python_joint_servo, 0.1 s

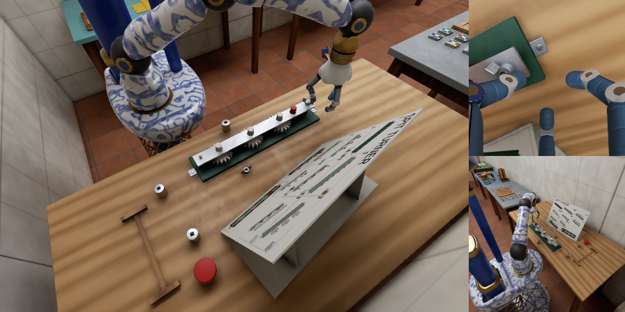R joints -50 52 4 56 -3 72 17, 434 478 916, -1 0 -100, 81 59 0, 49, tips 0 -34 147, 28 16 147, -28 16 146. Torso joints 498. Base. Camera 773 -46 1423, -51 26 -82, 52 85 -5
arm.servo_j([-0.872, 0.914, 0.065, 0.980, -0.046, 1.248, 0.296])
arm.gripper.move(0.049)
arm.move_thumb(0.000, -0.034, 0.147)
arm.move_index(0.028, 0.016, 0.147)
arm.move_middle(-0.028, 0.016, 0.146)
torso.move(0.498)
base.move(0.000, 0.000, 0.000)

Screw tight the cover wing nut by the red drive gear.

arm.servo_j([-0.849, 0.890, 0.064, 1.025, -0.047, 1.225, 0.274])
arm.gripper.move(0.046)
arm.move_thumb(0.000, -0.030, 0.146)
